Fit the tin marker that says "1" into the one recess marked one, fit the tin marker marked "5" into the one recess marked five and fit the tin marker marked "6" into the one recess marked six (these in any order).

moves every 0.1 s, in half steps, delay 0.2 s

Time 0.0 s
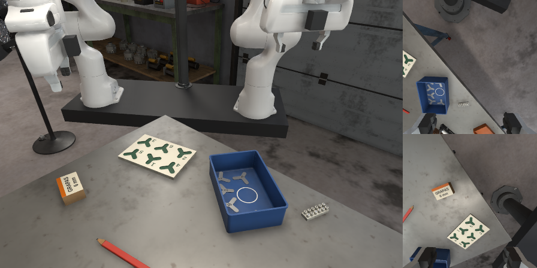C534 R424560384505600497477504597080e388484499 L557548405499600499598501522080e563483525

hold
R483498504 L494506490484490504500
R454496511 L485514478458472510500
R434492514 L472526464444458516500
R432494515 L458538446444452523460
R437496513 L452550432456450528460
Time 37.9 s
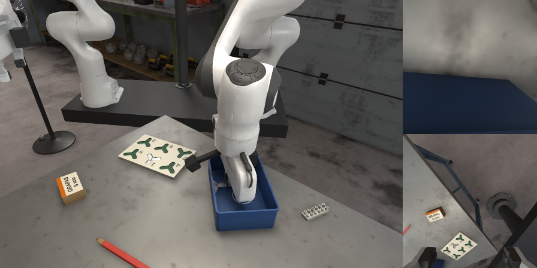C534 R395557391505600497477504597080e382481510 L518614365498599510479490597006e559498451

L488458484500522500500
L490468483502522501500
L492482490
L497494497500504500500
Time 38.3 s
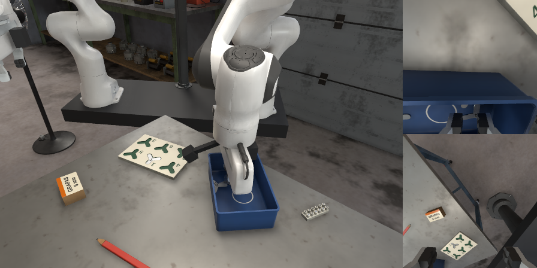C534 R395557391505600497477504597080e382481510 L516606362499600510490490599017e558497452

hold
hold
hold
hold
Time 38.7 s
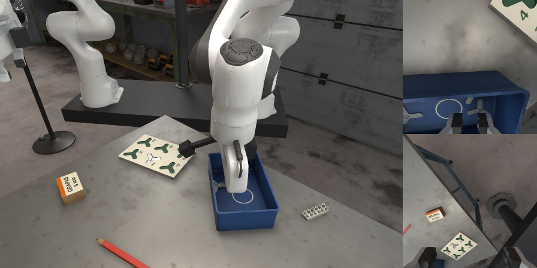C534 R395557391505600497477504597080e382481510 L516605361499599510494490599017e558497452

L497518497502506501500
L493534496504512501500
L493538496504510499500
L496528499
L496518499500502500500
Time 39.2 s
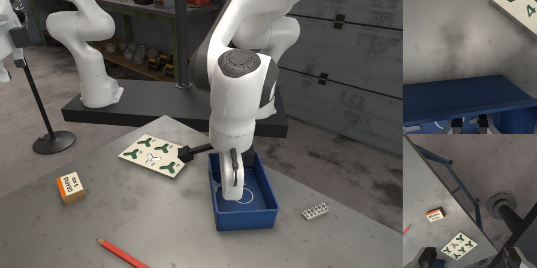C534 R395557391505600497477504597080e383481510 L515611361500599512500488599017e558500448

L498512499
L500504500
hold
hold
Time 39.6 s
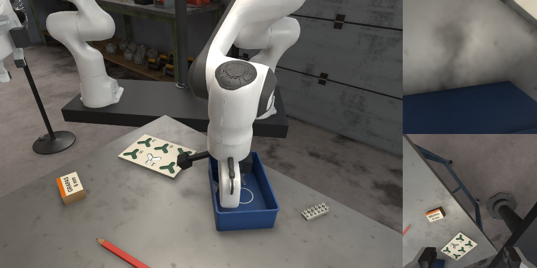C534 R395557391505600497477504597080e382481510 L514613361500599513501487599017e558501447

L501504498
L501508498
L500512500
L499510502
hold
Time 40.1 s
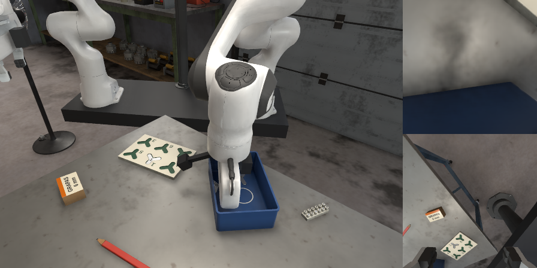C534 R395557391505600497477504597080e383481510 L514615360500599512501488599017e558502446

hold
L502504501500500500491
hold
hold
L500504500502500501500
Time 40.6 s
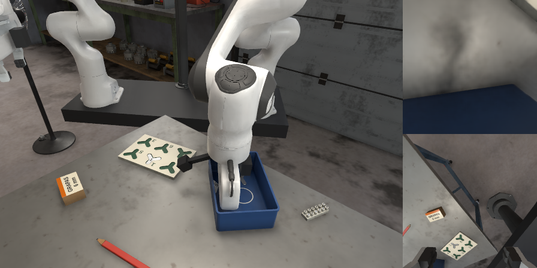C534 R395557391505600497477504597080e382481510 L514615361500599512501488599017e558502446

L500502500500500500497
hold
L500502500500500500497
L500502500502500501497
L500502500500500500497
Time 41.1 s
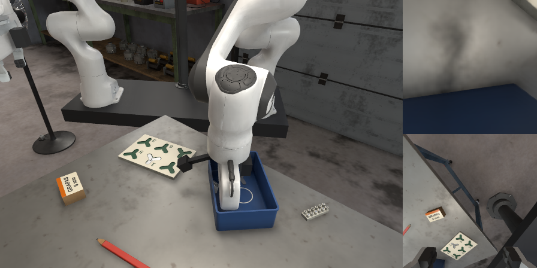C534 R395557391505600497477504597080e382481510 L514615361500599512501488599009e558502446

L500502500500500500497
L502498501500500500497
L502490501
L504478501
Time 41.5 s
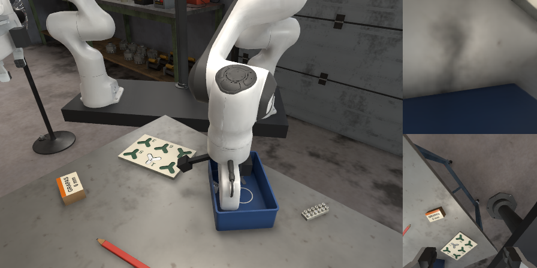C534 R395557391505600497477504597080e383481510 L514615361500599512501488599009e558502446

L506466500
L506448500
L499432504500504500497
L477432519498524501497
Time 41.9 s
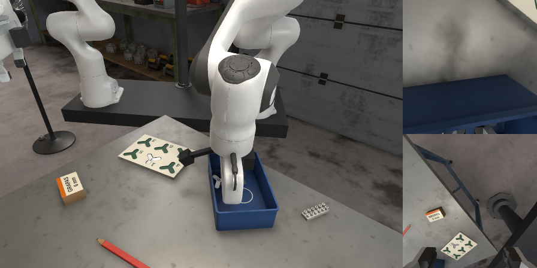C534 R395557391505600497477504597080e382481510 L516608361500599512501488599009e559499450

L454444535495546505497
L436470549495554505500
L428490556495554505500
L425508559495552503500
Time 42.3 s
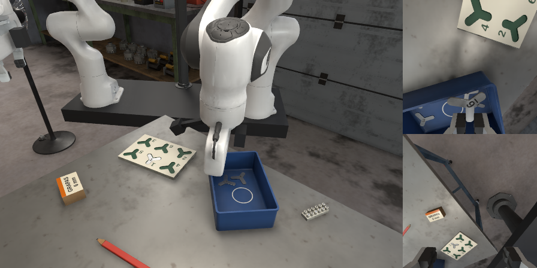C534 R395557391505600497477504597080e383481510 L507596368501600508530492595009e556492459

L425514559495550503500
L425520557495550503497
L430524554495548503497
L435526551495546503497
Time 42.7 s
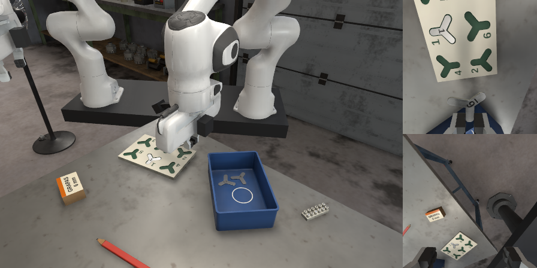C534 R395557391505600497477504597080e383481510 L490599381501600504565496576009e552490462

L445526546496542501497
L456528534496538501497
L467526524496534501497
L482516514498522501497
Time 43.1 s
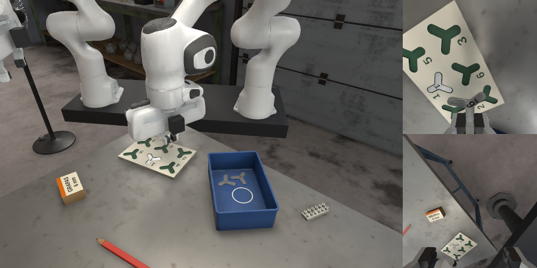C534 R395557391505600497477504597080e382481510 L478604390501600500587499550009e550491461

L495504505498508499497
L502500499500500500497
L500500500500498500497
L500500500500498500497
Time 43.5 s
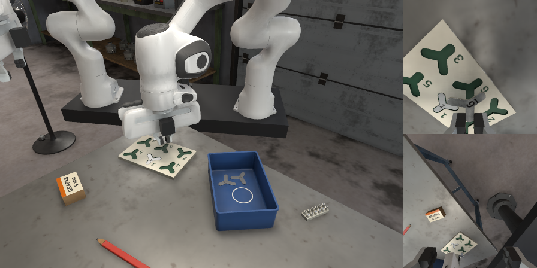C534 R395557391505600497477504597080e382481510 L475607392501600498591500541009e549492460

L500500500500500500497
L501502498500500500497
L500518500502500501497
L500534500503500503497
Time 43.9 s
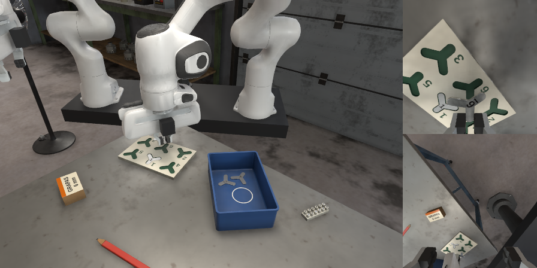C534 R395557391505600497477504597080e382481510 L475607392501600498591500541009e549492460

L502534501e507516473
L502522501
L500508500500500500497
L498502499500500500497
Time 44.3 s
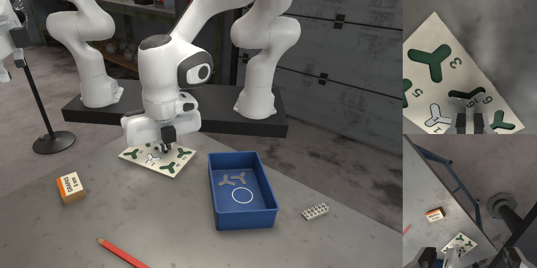C534 R395557391505600497477504597080e382481510 L476613392500600500591500542009e550495455

L500500500500500500497
L500500500500500500497
L500500500500500500497
L500502500500500500497
L500502500500500500497
L500504500500500500497
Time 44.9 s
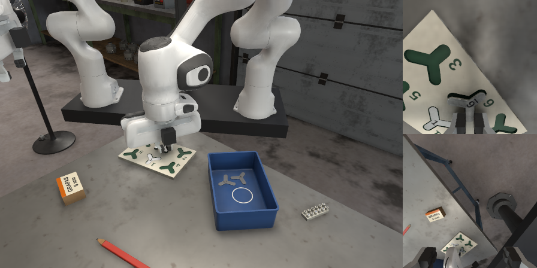C534 R395557391505600497477504597080e382481510 L476613392500600500591500542009e550495455

L500504500500500500497
L500502500500500500497
L500500500500500500508
hold
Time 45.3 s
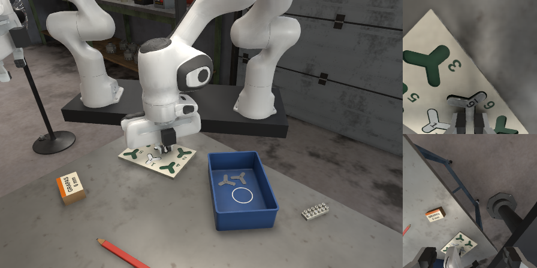C534 R395557391505600497477504597080e383481510 L475614392500600500591500541009e550496454

hold
hold
hold
hold
hold
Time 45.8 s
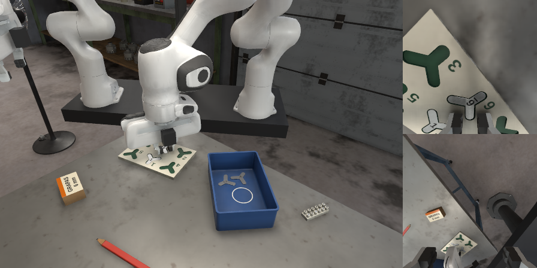C534 R395557391505600497477504597080e383481510 L475614392500600500591500541017e550496454

hold
L500490500
L500478500
L500462500
L500456500
L500470500
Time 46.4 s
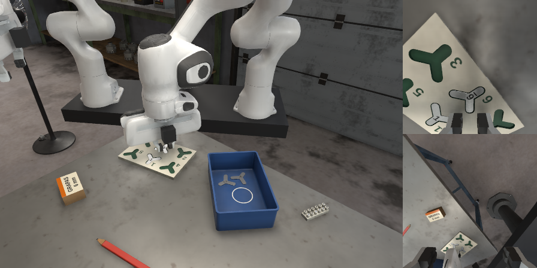C534 R395557391505600497477504597080e383481510 L476610392500600500591500542017e550494457

L500490500
hold
hold
L510488486479484511500
L522474471459468524500
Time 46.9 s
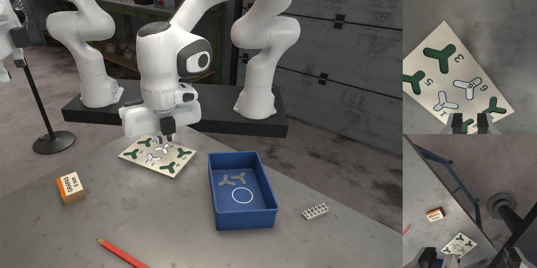C534 R395557391505600497477504597080e382481510 L476606392500600500591500541017e550492460

L538468458457460530500
L549472445463456532511
L560474437474454530500
L562474437486456529500
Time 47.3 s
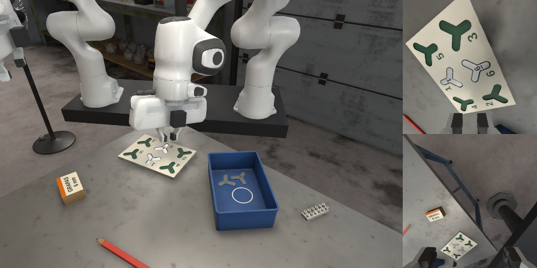C534 R394557391505600497478504597080e382481510 L481600385486595472576528559017e551487469

L565480434497458526500
L567484433507456520500
L567488433517454515500
L566492437527456509500
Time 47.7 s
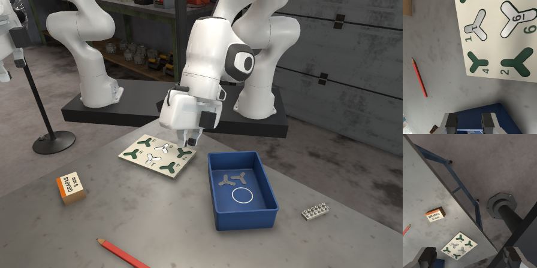C534 R395557391505600497477504597080e382481510 L495595371479589459545546577028e555487468

L563500442537456501500
L557504449543456495500
L543516464547458485500
L533522477546464481500
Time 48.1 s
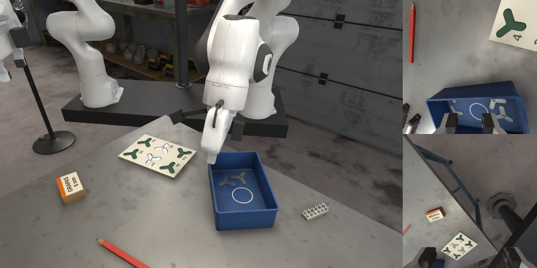C534 R395557391505600497477504597080e382481510 L509594357487596475512527596028e559491460

L515516491529480485500
L505504497
hold
hold
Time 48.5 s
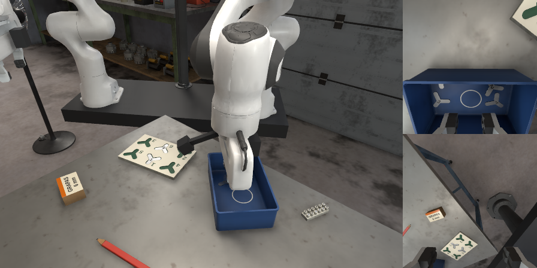C534 R395557391505600497477504597080e383481510 L515598353500600501492499600028e558497452

hold
hold
L500500500500500500472
hold
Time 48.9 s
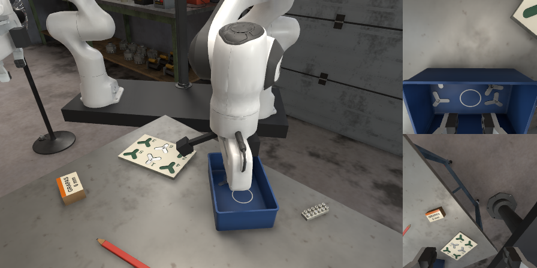C534 R394557391505600497477504597080e382481510 L515598353500600500492500600028e558497452

hold
hold
hold
hold
L498512514506500502500
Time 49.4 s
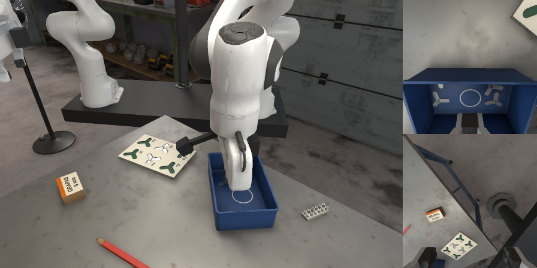C534 R395557391505600497477504597080e383481510 L515598353500600500492500600000e558497452

L498534539518500503500
L498552555526500503500
L498554555527500501500
L499546545520500501500
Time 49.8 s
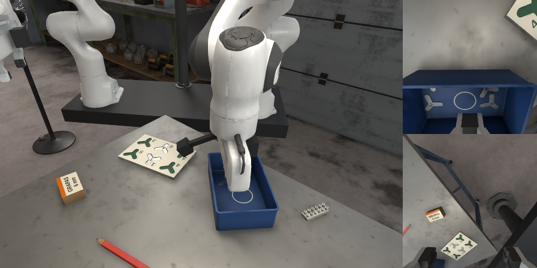C534 R395557391505600497477504597080e382481510 L515603358499600509492491599000e559498451

L498540531514502502500
L499532518508500500500
L498522508
L499510502
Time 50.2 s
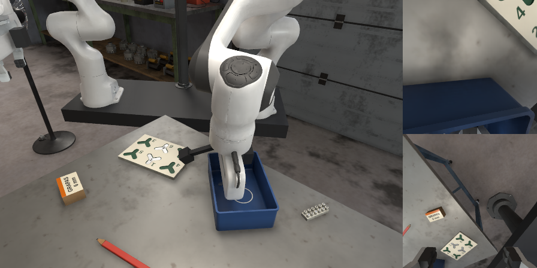C534 R395557391505600497477504597080e382481510 L515613367498597522493478597000e559500448

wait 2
L501504498
L501506498
L500506500502494501500
L500506500502488501500
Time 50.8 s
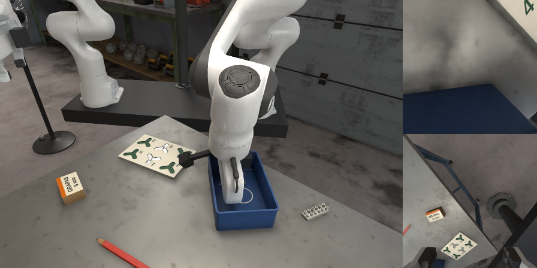C534 R395557391505600497477504597080e383481510 L514615367498597523492477597000e559501447

L502506501502482501500
L502506501502476501500
L502506501502478501500
L502506501500484500500
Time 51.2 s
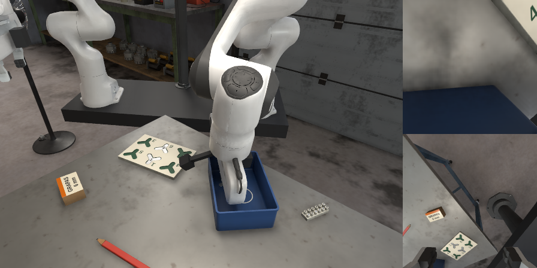C534 R395557391505600497477504597080e383481510 L514615367496597523482476596000e560501447

L502506501500492500500
hold
hold
hold
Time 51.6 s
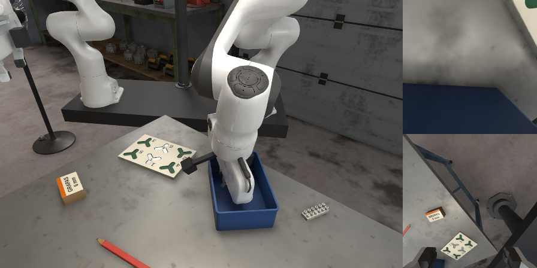C534 R395557391505600497477504597080e382481510 L514615367493597523473476593000e560501447

L503504503
L503498503
L502488501
L500474492494508498500
L498466485486518498500
L497470479482526497500
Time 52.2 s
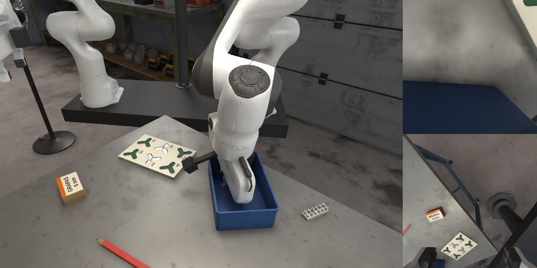C534 R395557391505600497477504597080e382481510 L515613367493597523474477594000e559499449

L498478477483528495500
L498488485488518497500
L499494496496506499500
hold
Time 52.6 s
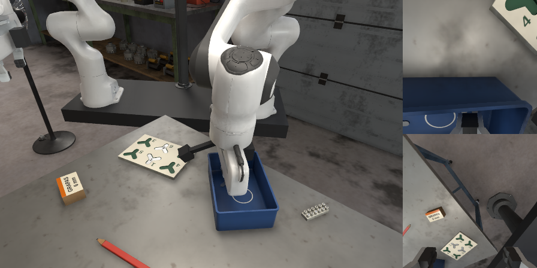C534 R395557391505600497477504597080e383481510 L514607363499599511492489599000e558497452

hold
L500482500
L500466500500500500540
L500470500500500500540
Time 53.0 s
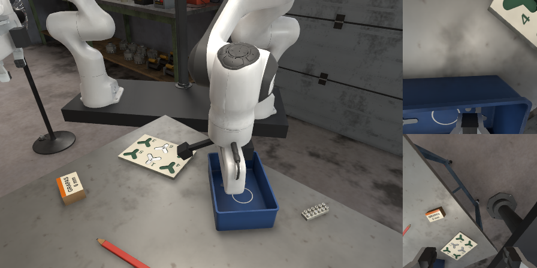C534 R395557391505600497477504597080e382481510 L514606363499599511493489599000e558497452

L500492500500500500540
L501502498500500500540
L500500500500500500540
L498500501500500500540
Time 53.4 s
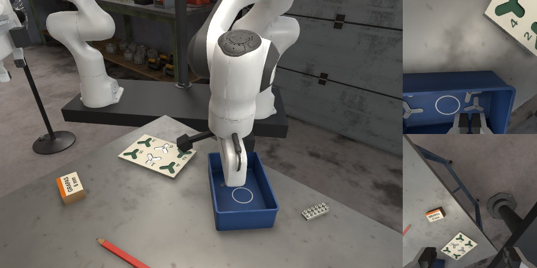C534 R395557391505600497477504597080e382481510 L514602362499599510493490599025e558495454

L498500499500500500526
L500500500
L501500496498502501500
L497496481492512506500
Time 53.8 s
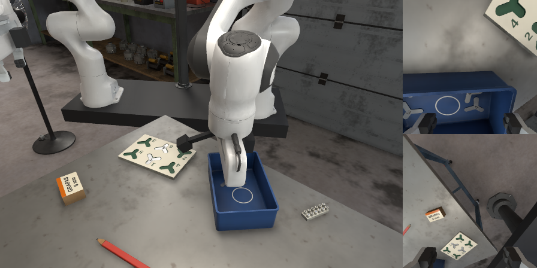C534 R395557391505600497477504597080e382481510 L514602362499599510493490599080e558495454

L491492463487524509500
L492496452483530510500
L492500450480530511500
L492504452479528511500
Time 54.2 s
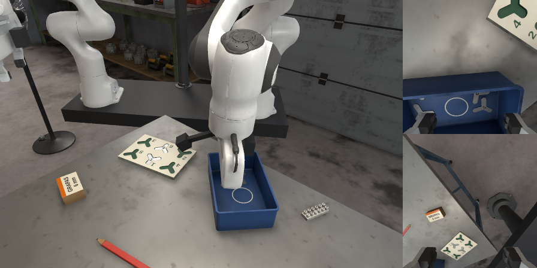C534 R395557391505600497477504597080e383481510 L513601357495600504506496600080e559497452

L490504452477528510500
L490506452477528509500
L492508450477528509500
L492510452478528507500
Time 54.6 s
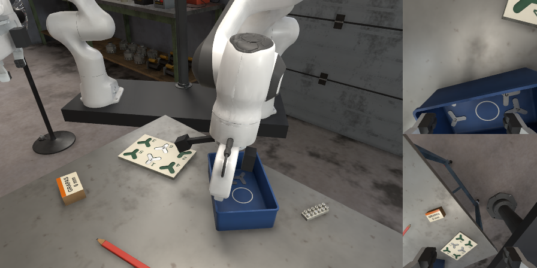C534 R394557391505600497477504597080e382481510 L511601346487599490528514595080e562501447

L492510452476528506500
L490514452476528506500
L491518454476526504500
L491524463479522503500
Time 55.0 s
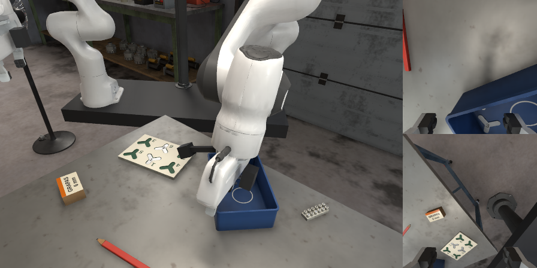C534 R395557391505600497477504597080e383481510 L509603335479595477547531583080e565507442

L495526472483516502500
L498524485
L499516496
L498508499
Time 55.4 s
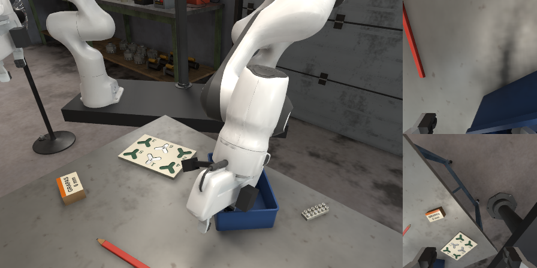C534 R395557391505600497477504597080e382481510 L508608328473591468558542570080e566513437

L500504500500500500500
hold
hold
L500504500
L499506502
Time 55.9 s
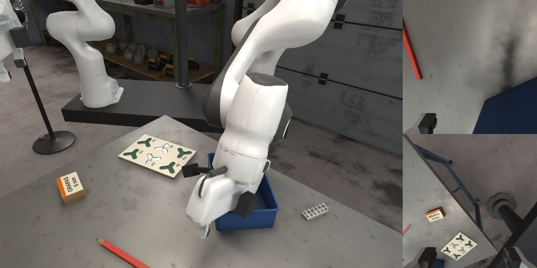C534 R395557391505600497477504597080e383481510 L507610328473591468558542570080e566514436

L498508506505504497500
L499512512510510492500
L499514520511516490500
L501512527511518490500
L502512532509516490500
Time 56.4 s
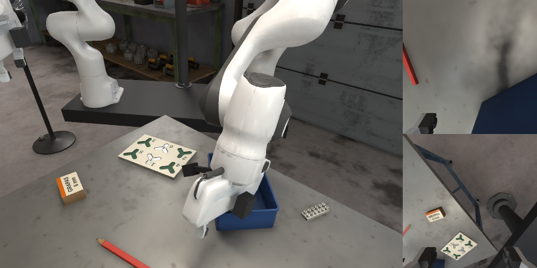C534 R395557391505600497477504597080e383481510 L507611330476594474565535567079e566514436

L502512532508512494500
L505510530507508496500
L507510529505504495500
L505508528503500497500
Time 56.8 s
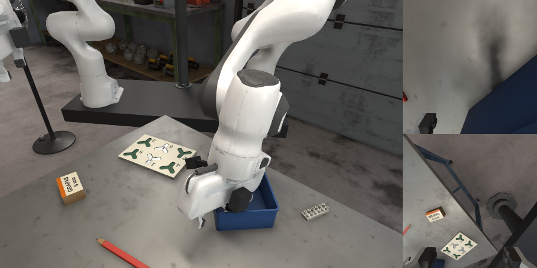C534 R395557391505600497477504597080e382481510 L507612336479596482573527562079e567511438

L503508528502496499500
L501506527499494502500
L495506528499494504500
L493504527497494505500
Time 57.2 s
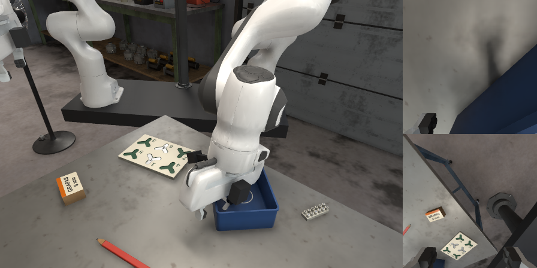C534 R395557391505600497477504597080e383481510 L508612342481597483573525564080e566508441

L489502526494496507500
L487502526494498509500
L488502524493498511500
L488502522493500511500
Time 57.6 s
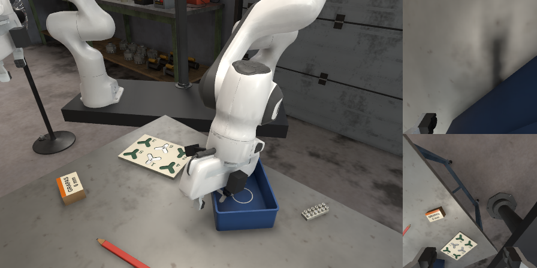C534 R395557391505600497477504597080e383481510 L506611347478595479570531565080e566505444

L491502518494500509500
hold
hold
L498506501
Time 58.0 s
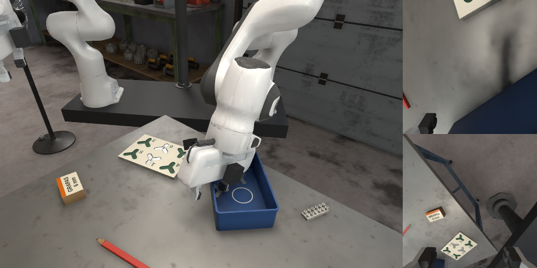C534 R394557391505600497477504597080e382481510 L504610350473593474568537563080e567503445

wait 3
L498504501
L498496501
L498486501
L501458502506490502500
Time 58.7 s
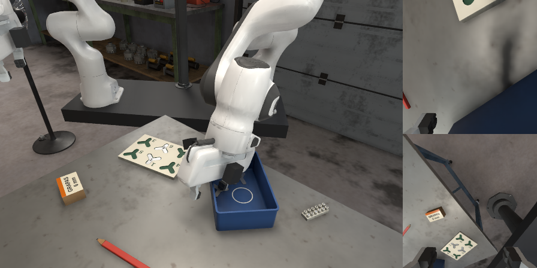C534 R395557391505600497477504597080e383481510 L504610351473593475568537563080e567503446

L505434505515480500500
L510432511522468495500
L516450517531456493460
L519474522533450492460
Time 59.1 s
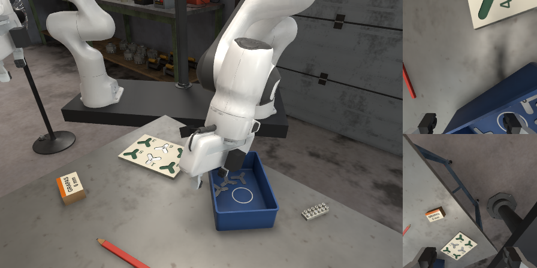C534 R394557391505600497477504597080e382481510 L505599352477595480558529576080e566497452

L521494522530450489460
L523514523528450487500
L521526522527450484465
L518540519525450482500
